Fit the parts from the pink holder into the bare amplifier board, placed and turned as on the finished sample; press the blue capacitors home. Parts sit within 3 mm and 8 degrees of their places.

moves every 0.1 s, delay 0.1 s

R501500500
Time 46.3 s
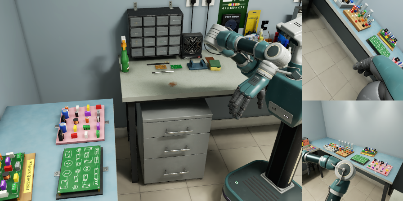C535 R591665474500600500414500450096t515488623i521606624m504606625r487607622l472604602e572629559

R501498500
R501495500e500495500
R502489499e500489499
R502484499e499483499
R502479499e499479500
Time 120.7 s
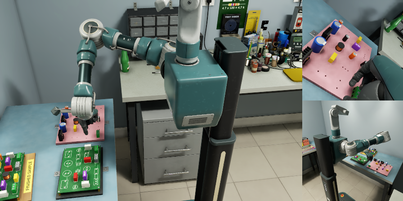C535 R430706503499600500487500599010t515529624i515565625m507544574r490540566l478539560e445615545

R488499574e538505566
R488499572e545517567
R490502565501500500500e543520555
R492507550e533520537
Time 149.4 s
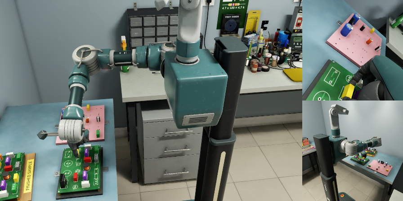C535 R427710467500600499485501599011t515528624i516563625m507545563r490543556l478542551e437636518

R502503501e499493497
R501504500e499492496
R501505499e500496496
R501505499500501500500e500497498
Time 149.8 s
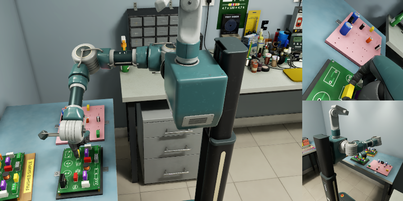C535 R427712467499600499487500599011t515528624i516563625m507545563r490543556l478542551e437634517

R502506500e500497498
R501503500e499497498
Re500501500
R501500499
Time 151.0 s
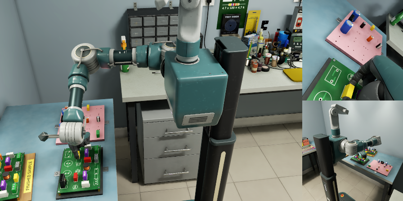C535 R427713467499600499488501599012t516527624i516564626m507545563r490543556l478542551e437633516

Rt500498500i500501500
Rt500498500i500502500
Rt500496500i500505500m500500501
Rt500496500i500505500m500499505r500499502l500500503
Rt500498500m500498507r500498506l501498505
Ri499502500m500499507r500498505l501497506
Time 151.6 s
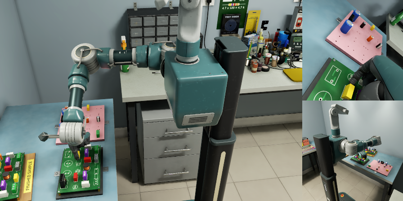C535 R427713467499600499488501599019t515523624i516569626m507544565r490543556l478542551e437633516

Rm500500506r500497504l500499503
R501494499r500498503l500500502e500492500
R500487499t500502500i500498500m499501503r500500505l501499503e499481497
R500482499l501499503
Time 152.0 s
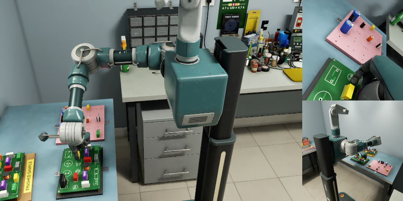C535 R427713467499600499488501599020t515522624i515571626m507543573r490539562l478540557e437633516

R502483501t500507499i501493499m499500500r500501501l501499501e500474496
R503486511500504500500t500503500i500496500m500500501r500500501l500500501e502476507
R505493525500509500500t500503499i500496499m501500500r500501500e502485519
R509500547500517499500t499498500i499500500m500500501r500500501
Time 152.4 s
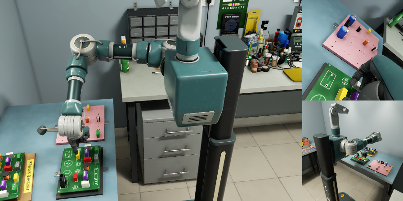C535 R427706470499600499491501600013t516527624i516566625m506543574r490540566l479539559e437622518

R511498564500523500500t500501500i500498500
R515501576500527500500t500508499i501492498m500500498r500500498l500500498
R516499580501528500500t501515497i502485496m500500497r500500497l501500497
R516500580501528499500t499499501i499503501m500500501r499500500l501500500
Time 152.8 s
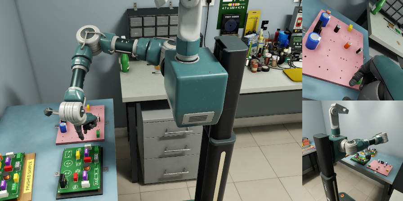C535 R431706492499600499518501598010t515528624i516563625m506543574r490540566l479539560e441621537

R515500576501527499500m500500502r500500501l500500501
R513503562500523499500t499491502r500500502
R510507545501517499500
R506510525501509500500i500501500
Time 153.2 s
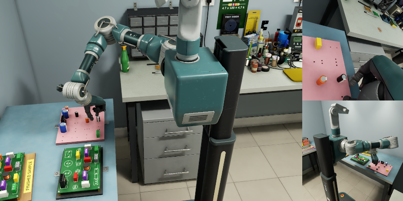C535 R436707522500600499552501585011t515528624i515565626m506543575r490540566l479539559e455622564

R502510511501504500500
R501506502
hold
R501500499
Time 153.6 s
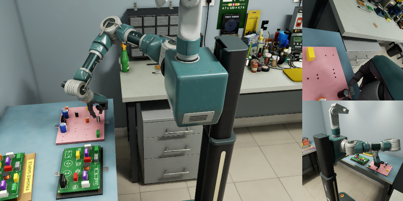C535 R437710529500600500560500580012t515527624i515566626m506544575r490540566l479539559e458624568

hold
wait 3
R501499498
hold
hold
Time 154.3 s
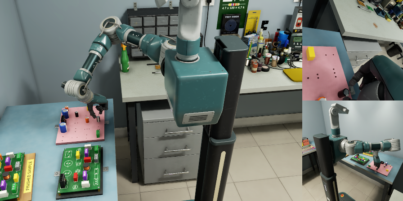C535 R437710529500600500560500580012t515527624i515566626m506544575r490540566l479539559e458624568

R501499499
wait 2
R501503500
R501508500
R502511500
R501510500t500503500i500496500
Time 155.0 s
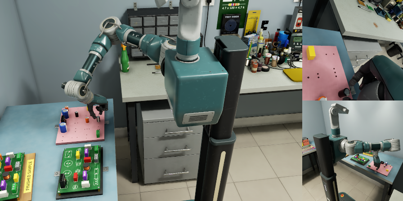C535 R437712529500600500560500580012t515527624i515566626m506544575r490540566l479539559e458625568

R501507500500500501500t500506500i500494500
R501504499i500494500
Rt501505500i501494500
Rt501500500i500497500
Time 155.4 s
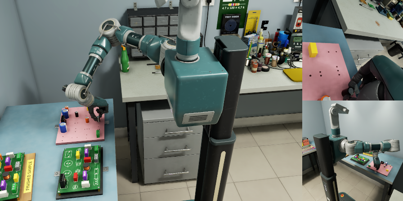C535 R437715529500600500560500580005t515532624i515561626m506543574r490540566l479539559e457626567

Rt501506498i501492497m500500499r500500499
Rt501513496i502487495m500500497r500500497l501500498
Rt501518494i503483493
R501495499i503484494m500500497r500500497l501501497
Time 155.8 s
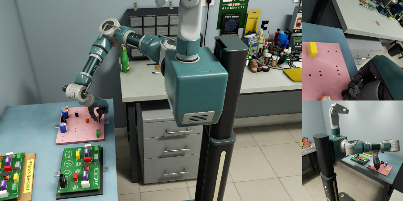C535 R437715529499600500560500580003t515532624i516558625m506544573r490540564l479539558e457626567

R501486499t502518494m500500497r500500497
R500476497500499500500m500500497r500500497l501500498
R500467493500496500500m500500497r500500497l500500498
R499468481500489500500
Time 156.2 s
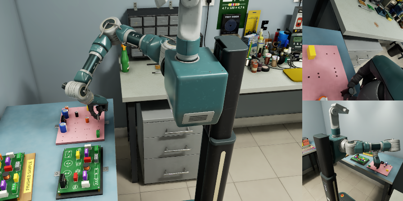C535 R437709529500600500559500581003t515533624i516558625m506544569r490540561l479540555e458623569

R497476465500479499500m500500497r500500497l500500498
R494486449500470499500
R492494438501463500500m500500497r500501498l500501498e467492450
R492498432501459500500e467493441
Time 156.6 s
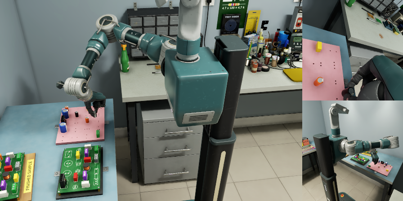C535 R436701517500600500537500593003t515533624i517558625m506544566r490540558l479540553e453620561

R493500430501457500500m500500497e472494440
R494499431500457500500m500501498r499501499l500501499e479495443
R494500432500457500500
R493499433500458500500
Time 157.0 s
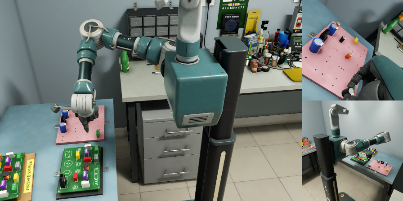C535 R433701490500600501479499598003t515533624i517558625m507544563r490541557l478541552e441617536

R493500434500459500500r500501499
R494504442500464501500
R495511456500473501500
R497518473499483500500
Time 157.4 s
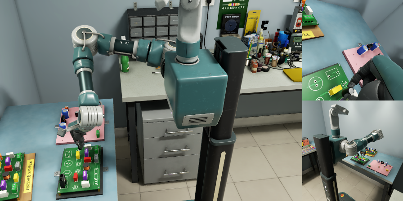C535 R430701462499600502427498568003t515533624i517558625m507545563r490542556l478542551e437617514

R499520488499492500500
R501516497
R501508500
hold
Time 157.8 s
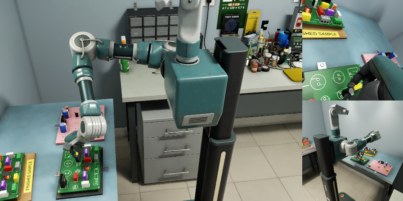C535 R429708457499600502420498560003t515533624i517558625m507545563r490542556l478542551e437620511

hold
R501500499
hold
R501502500500502500500
R501503501500503501500
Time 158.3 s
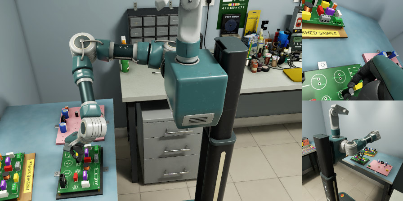C535 R429709457499600501420498560003t515533624i517558625m507545563r490542556l478542551e437620511

R501505500500503501500
R501505499
R501506499
R501505500t503517494r500501500
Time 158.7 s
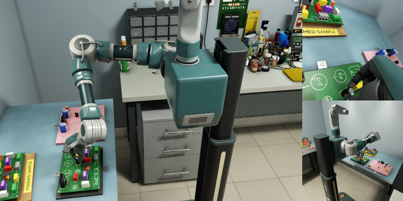C535 R429711457498600501422498563003t515533624i517558625m507545563r490542556l478542551e437622510

R501504500
hold
R501500499
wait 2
Rt502509497i501491497
Rt500501500i500499500
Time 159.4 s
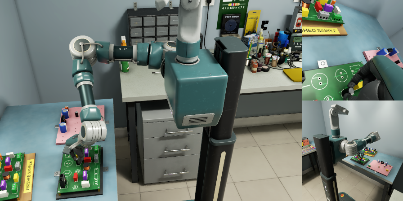C535 R429712457498600501422498563003t515533624i517558625m507545563r490543556l478542551e437623510

Rt500499500i500501500
Rt500499500i500501500
Rt500498500i500502500
Rt500498500i500502500
Rt500497500i500504500
Rt500498500i499504500m500499503r500499502l500499501
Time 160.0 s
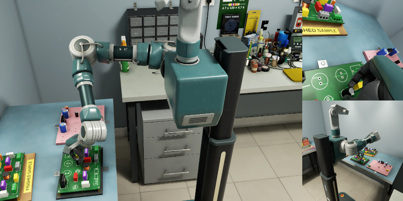C535 R429712457498600501422498563007t515530624i516561626m507545563r490543556l478542551e437623510

Rm500498504r500497504l501497503
Rm500499507r500498506l501498505
R501496499m500500505r500499504l500500504
R501489499m500500503l500500503
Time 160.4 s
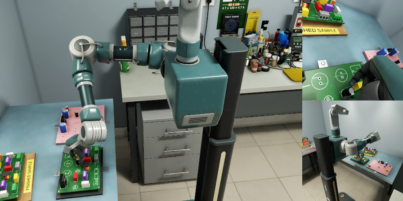C535 R429712457498600501422498563010t515529624i515566626m507543568r490540561l479539555e437623510

R501483499t500499500i500501499m500500502r500500502
R501481500m500500502r500500502l500500502
R501484506m500500502r500500502
R500491517m500500502r500500502l500500502
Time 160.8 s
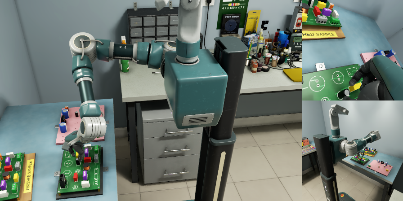C535 R429707457498600501422498562011t515528624i516566625m507543571r490540563l478539557e437620511

R498497534500499500500m500500502r500500502l501500501
R497500551
R497500565500499499500e513488561
R498500571e520493572
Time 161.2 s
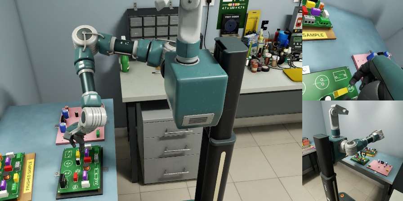C535 R428704469498600501421498562012t515528624i516567625m507543573r490540566l479539559e438616524

R497500573500499500500e529506581
R497500573500499500500e541520587
R497500572e552524585
R498500570500499499500e561523576
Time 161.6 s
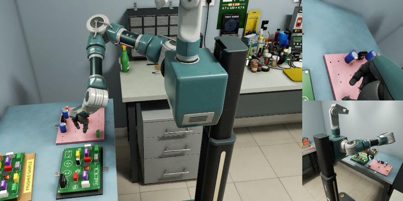C535 R426704498499600500420499561012t515528624i516567625m507543574r490540566l479539559e449617556

R498503563e559517560
R499508548e546513540
R499512531e528511521
R500514514e513510510
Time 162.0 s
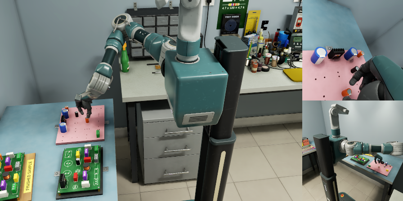C535 R425706525500600499420500560012t515528624i516567625m507543574r490540566l479539559e473626582

R500512504
R501506500
hold
hold
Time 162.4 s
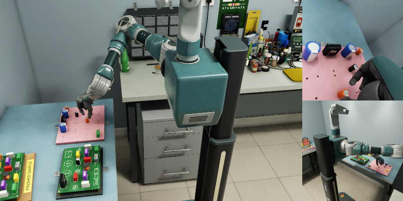C535 R424710527500600500420500560012t515528624i516567625m507543574r490540566l479539559e474628582

hold
R501504499
R501508499
R501510499
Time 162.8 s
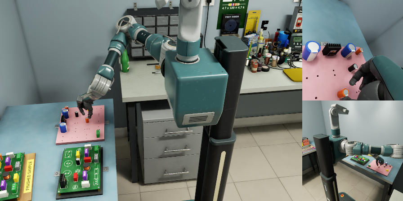C535 R424711527500600500420500560012t515528624i516567625m507543574r490540566l479539559e473628582

R501509499t500502500
R501507499t500504500i500497500
R501504499t500504500
Rt500504500
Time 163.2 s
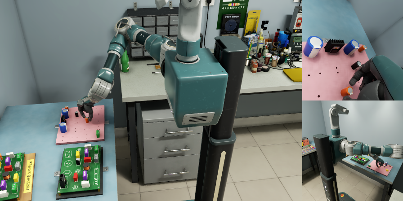C535 R424715527500600500420500560010t515529624i516566625m507543574r490540566l479539559e473629581

Rt500503500i500497500
Rt500503500i500497500
Rt500503500i500497500
Rt500499500i499500500
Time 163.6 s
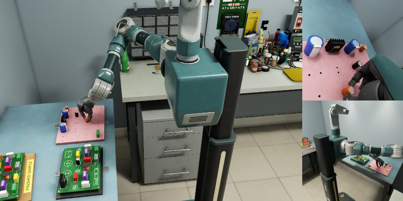C535 R424715527500600500420500560004t515533624i516563625m507543574r490540566l479539559e472629581

R501495499t500505498i500495498r500500499
R501487499t501512496i502488496m500500497r500500497l500500497
R501480498500501500500t501517495i502485495
R501477495500503500500t501515495m500500497r500500497
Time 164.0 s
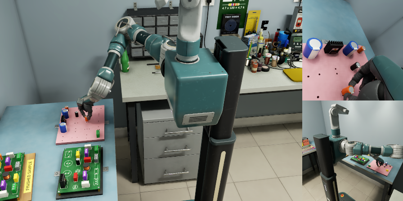C535 R424712527500600500420500560002t515535624i516561625m507543572r490540564l479540558e473629582

R501482487500510500500i502486495m500500497r500500497l501501498
R500490477500519501500m500500497l501501498
R500498467501528500500m500500497r500500497l501501498
R500500459501534500500m500500497r500500497l500500498e448505449
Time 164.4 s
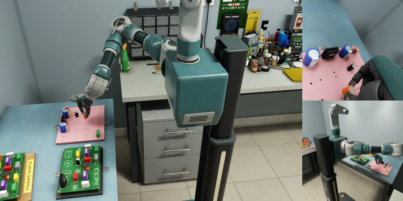C535 R424706520499600500436500577001t515536624i515561625m507543568r490540560l479540554e463628573

R501500455501538500500e451506443
R502499454501539500500m500500497r500501498l500500498e457501440
R503499455501539500500
R502498455501539500500
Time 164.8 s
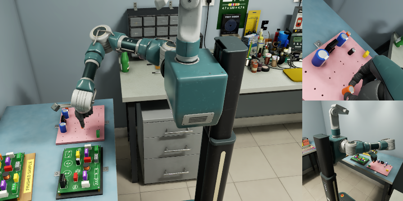C535 R425706502500600501484499599001t515536624i515561625m507544565r491541558l479541552e445629550

R502500456500539499500m500501498r499501499l500501499
R501500456500539500500
R501501458500537500500
R501503462500533500500r500501499e488474455
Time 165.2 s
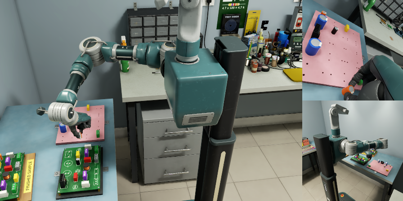C535 R425706486501600502531498595002t515536624i515561625m507544563r490542557l478541551e440635536

R501505472500525500500e491470463
R499503483500516501500e496485479
R502506493499508499500
hold
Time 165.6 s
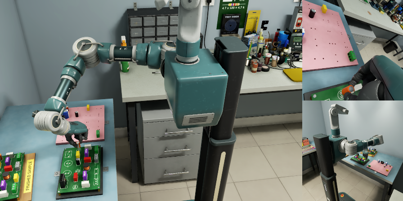C535 R425709476503600501559497580002t515536624i515561625m507545563r490542556l478542551e437630522

hold
hold
hold
R501500499500498501500
R502502498500496501500
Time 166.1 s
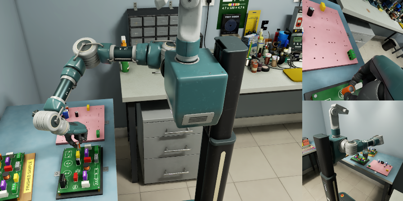C535 R425709476503600501560498580002t515536624i515561625m507545563r490542556l478542551e437630522

R502504497500496501500
R502505498
R501505499
R501506500
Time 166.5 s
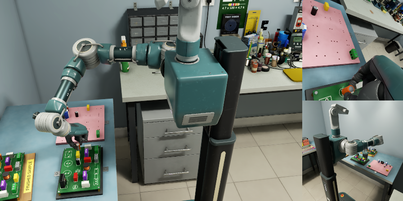C535 R426711476502600501556498583002t515536624i515561625m507545563r490542556l478542551e437631522

R501505499
hold
hold
hold
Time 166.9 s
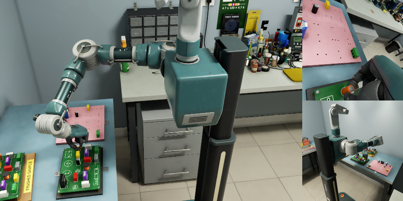C535 R426712476502600501556498583002t515536624i515561625m507545563r490542556l478542551e437631521

Rt500508498i501492498
Rt500501500i500499500
Rt500499500i500501500
Rt500499500i500501500
Rt500498500i500502500
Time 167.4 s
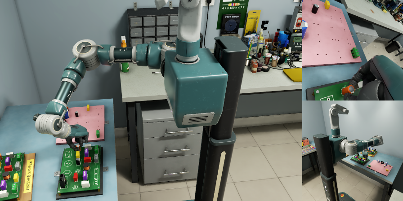C535 R426712476502600501556498583004t515534624i515563625m507545563r490542556l478542551e437631521

Rt500498500i500502500
hold
Rt500496500m500499503r500499502l500499501
Rt500496500m500499507r500499504l501497503
Rm499498507l500498505
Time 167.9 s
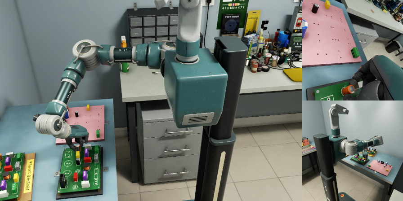C535 R426712476502600501556498582008t515532624i515565625m507544563r490542557l478541551e437632521

R501496500t500498500i500501500m499500503r500499506
R500488499m500500502l500500502
R500482501t501501500m500501505r500499505l501500504
R501479505500501500500t501506499i501494499m500501504r500500502l501500503
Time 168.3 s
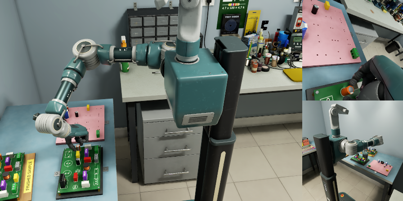C535 R425709476502600501556499583011t515528624i515566625m507543570r490540564l478539556e437629522

R500483517500505500500t500499500i499500500m500501503r500500502
R498490534500511501500t500505499i500495499r500501500e506479528
R498498551500516500500t499498501i499501501r500500501
R498499564500520501500t500503500i500497500r499500500
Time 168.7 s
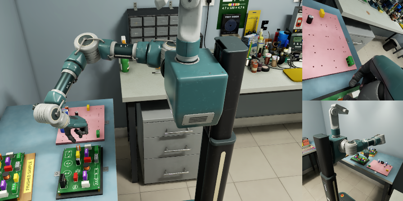C535 R425704485501600501564499577007t515531623i515563625m507544574r490541566l479539559e439623533

R498500571500521500500t501508498i502491498m500500497r500500498l500500498
R498499573500522501500t500498500i500501500m500500501r500500501l500500501
R498500572500522500500r500500501l500500501
R498500572501523500500e530499546
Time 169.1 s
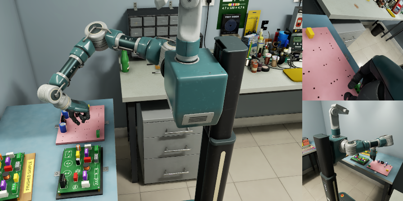C535 R423704513500600499584500554003t515534623i516560624m507544573r490540566l479539559e450623557

R498500572501522500500e530504541
R498499569501521501500
R499502562501519501500
R499509547501515501500
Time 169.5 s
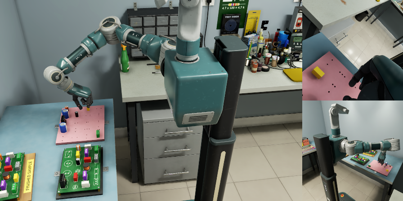C535 R421704538500600499595500530009t515529624i515564625m507544575r490540566l478539560e459624569

R499515530501509500500
R499518513501504500500
R500515504
R501508499
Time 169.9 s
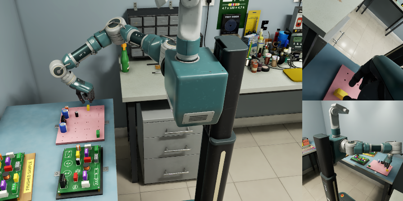C535 R420710553500600500599500515009t515529624i515564625m507544575r490540566l478539560e463628573

hold
hold
hold
R501503499
